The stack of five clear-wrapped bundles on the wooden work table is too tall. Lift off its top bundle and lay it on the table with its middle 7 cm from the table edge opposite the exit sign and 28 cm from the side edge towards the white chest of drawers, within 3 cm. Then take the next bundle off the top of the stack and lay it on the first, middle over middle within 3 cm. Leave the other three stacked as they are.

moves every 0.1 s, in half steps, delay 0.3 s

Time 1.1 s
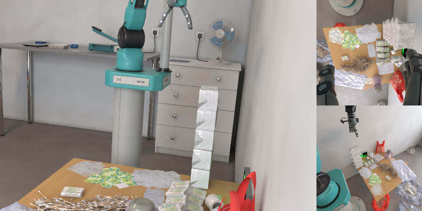C513 R519496618500600500598500478106t500436622i519562623m500562623r481562623

hold
R506508499
R517518498
R534536495497500500500
R548552494493500502500
R560564493490498503500
R566572493489498502500
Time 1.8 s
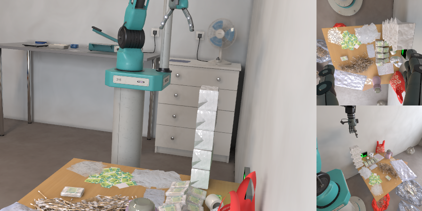C513 R522499618500600500598500478106t500436622i519562623m500562623r481562623

R569576492489498502500
R570576493487498500500
R570576493486498502500
R569574492488498503500
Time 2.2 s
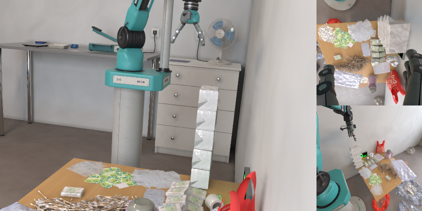C513 R535514616498600493598501479106t500436622i519562623m500562623r481562623

R567572491489498502500
R563568493490500500500
R549554495494500501500
R536538495497498500500
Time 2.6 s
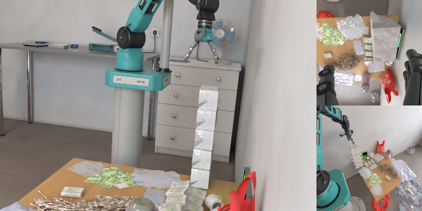C513 R551531615496599484598501480106t500436622i519562623m500562623r481562623

R520522497
R508508499498500499500
hold
hold
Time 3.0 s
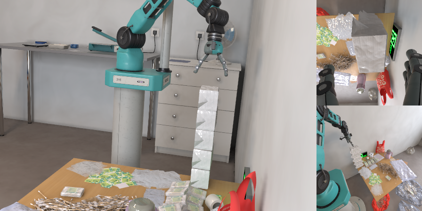C513 R560541613496598481598500481106t500436622i519562623m500562623r481562623

R498502499
R496514495
R496530489t500501500i500499500m500499500r500499500
R497552480t500505500i500495500m500495500r500495500
R497566475
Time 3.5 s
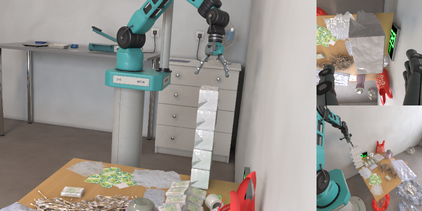C513 R561542613496598480598500481106t500436622i519562623m500562623r481562623

R495564476500502500500t500504500i500496500m500496500r500496500
R495552481t500503500i500496500m500496500r500496500
R497540485i500501500m500501500r500501500
R498530489t500504501i500498500m500498500r500498500
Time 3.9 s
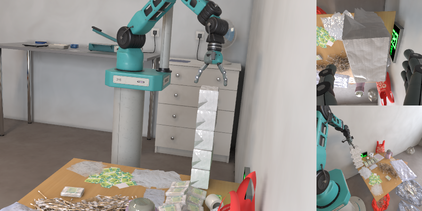C513 R560552609496598480598500481103t500440622i519558624m500558624r481558624

R499516494t500499499i500500499m500500499r500500499
Rt500501500i500501500m500501500r500501500
Rt500507501i500497501m500497501r500497501
Rt500500499i500499500m500499500r500499500
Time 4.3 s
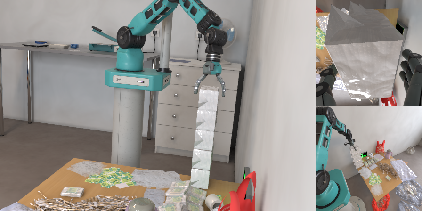C513 R560562606496598480598500480099t500443622i519557624m500557624r481557624

Rt500503500i500495500m500495500r500495500
Rt500504499i500493499m500493499r500493499
Rt500508499i500490499m500490499r500490499
Rt500509500i500489500m500489500r500489500
Rt500508500i500489500m500489500r500489500
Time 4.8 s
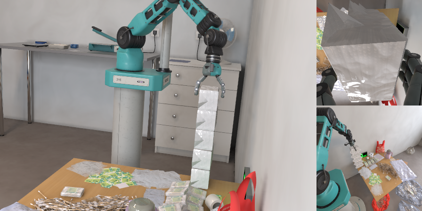C513 R560562606496598480598500480093t500446623i519554624m500554624r481554624

Rt500507500i500495500m500495500r500495500
Rt500499500i500499500m500501500r500501500
Rt500502501i500498500m500498500r500498500
Rt500510501i500494500m500493500r500493500
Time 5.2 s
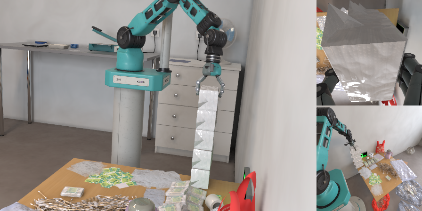C513 R560562606496598480598500480073t500454622i519542623m500542623r481542623

Rt500517500i500491500m500490500r500490500
hold
Rt500519498i500487499m500487499r500487499
R500496500t500518499
R500488500
R500476500
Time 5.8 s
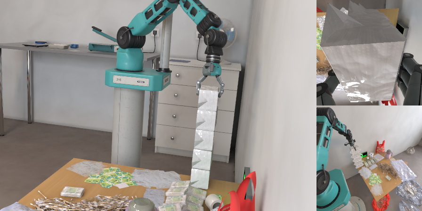C513 R560562606496598480598500480071t500455622i519540623m500540623r481540623

R500466500
R500464500
R500470500
R500484500
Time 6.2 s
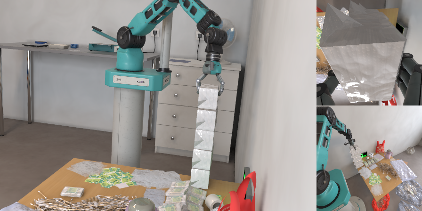C513 R559560606496598480598500480070t500455622i519539623m500540623r481540623

hold
R500498500
hold
R498498499
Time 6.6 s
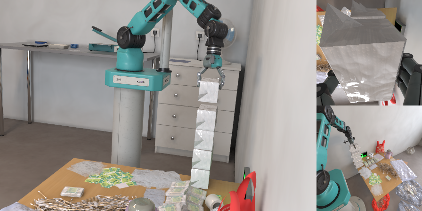C513 R559554606496598480598500480070t500455622i519539623m500539623r481540623

R485500496
R465500493
R439502488
R418506485
R405512480
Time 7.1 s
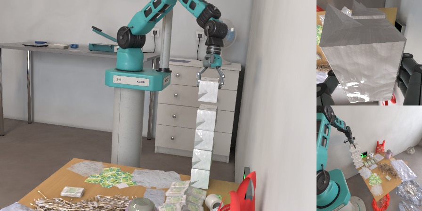C513 R558554605496598480598500480070t500455622i519539623m500539623r481540623

R400520479
R397526479499500502500
R401532482
R403538482
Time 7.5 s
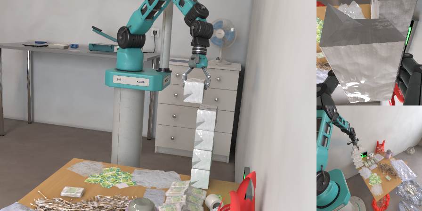C513 R541555602496598480598500480070t500455622i519539623m500539623r481540623

R406544481
R408550482
R411554482
R411556482
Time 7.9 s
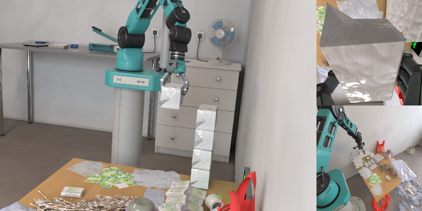C513 R519562597496598479598500480070t500455622i519539623m500539623r481540623

R409554484
R411552482500502500500
R411552482
R411554482
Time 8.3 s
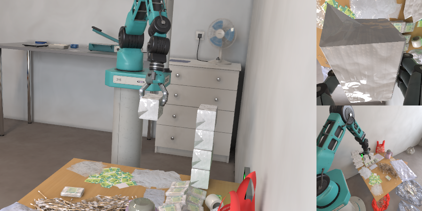C513 R502573594496598480598500480070t500455622i519539623m500539623r481540623

R412554483
R409554484
R409552484
R411554482
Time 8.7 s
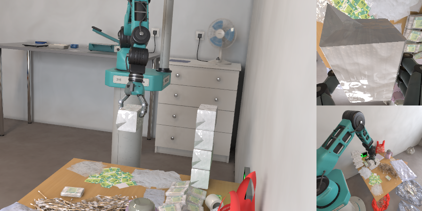C513 R480586589496598480598500479070t500455622i519539623m500539623r481540623

R411554482
R409554484499502502500
R411554482
R411554482
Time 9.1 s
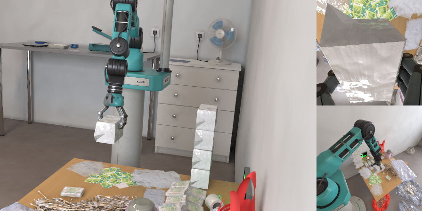C513 R460598585496598480598500479070t500455622i519539623m500539623r481540623

R412554483
R414556484
R417560484
R419566484
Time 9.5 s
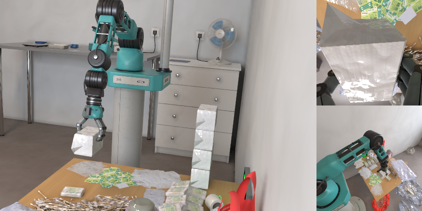C513 R440611581495598480598500478070t500455622i519539623m500539623r481540623

R425570486
R444572490
R465572493
R482558497
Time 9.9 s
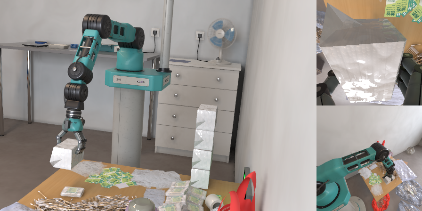C513 R421624577495598480598500478070t500455622i519539623m500539623r481540623

R493542500
R500530500
R502524501
R500514500
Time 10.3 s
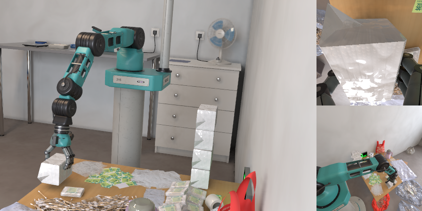C513 R412638575495598480598500478070t500455622i519539623m500539623r481540623

R500504500
hold
hold
Rt500509500i500494500m500494500r500494500
